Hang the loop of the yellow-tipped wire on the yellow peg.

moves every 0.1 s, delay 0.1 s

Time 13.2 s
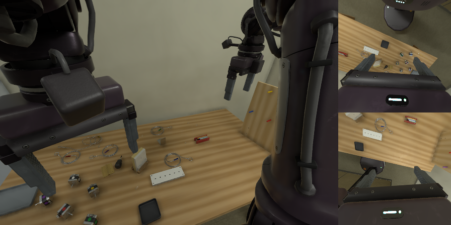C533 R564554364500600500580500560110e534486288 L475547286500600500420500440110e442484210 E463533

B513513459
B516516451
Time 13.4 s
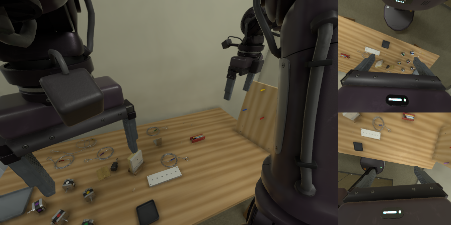C533 R564554364500600500580500560110e533486288 L475547286500600500420500440110e443484210 E463533

B519518443
B521519436
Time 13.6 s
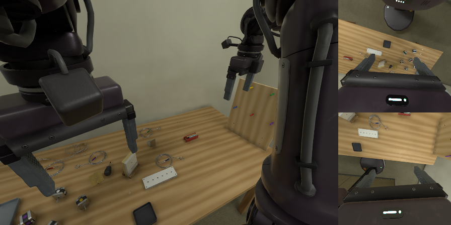C533 R564554364500600500580500560110e534486288 L475547286500600500420500440110e443484209 E463533

B522521431
B523522427
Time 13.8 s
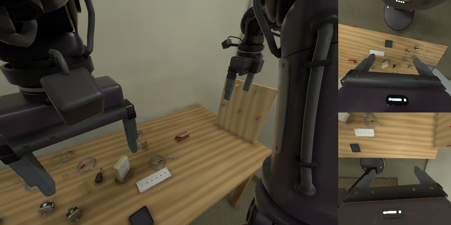C533 R564554364500600500580500560110e534486288 L475547286500600500420500440110e442484211 E463533

L500499498 B524523424
B525523423
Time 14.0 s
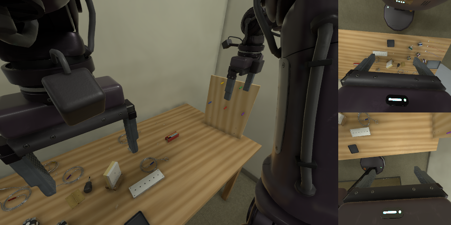C533 R564554364500600500580500560110e534486288 L475547286500600500420500440110e444484209 E463533

B525523424
B525523425
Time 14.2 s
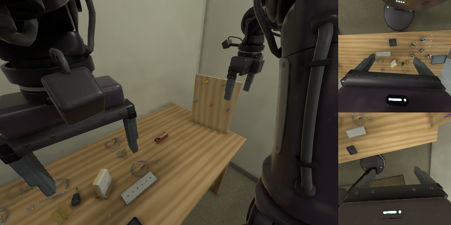C533 R564554364500600500580500560110e534486288 L475547286500600500420500440110e442484211 E463533

B524522428
B522520432
